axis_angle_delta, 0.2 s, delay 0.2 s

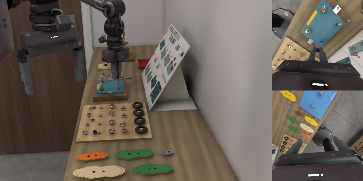R 373 -261 312, 0 0 -100, -74 -68 0, 110. L 439 357 95, 0 -1 -100, 76 65 0, 13. Base. Camera 589 -913 571, -5 92 -39, 100 4 -2

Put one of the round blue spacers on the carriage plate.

right position: 0.0 0.0 0.0
left position: 0.3 2.0 -1.3; rotation: 0.97 -0.16 0.20 0.3; gripper: 0.8
base: 0.0 0.0 0.0
